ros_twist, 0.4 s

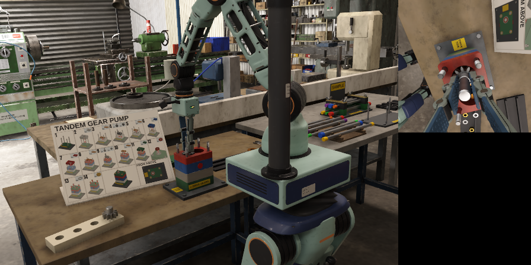R 435 75 170, 0 0 -100, 100 -2 0, 21. Base. Camera -723 800 608, 80 -54 -27, -57 -82 -5

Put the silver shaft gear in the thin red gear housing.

twist: {linear: {x: 0.000, y: 0.000, z: -0.018}, angular: {x: 0.00, y: 0.00, z: 0.00}}
gripper: {position: 0.010}
cmd_vel: {linear: {x: 0.000, y: 0.000}, angular: {z: 0.000}}
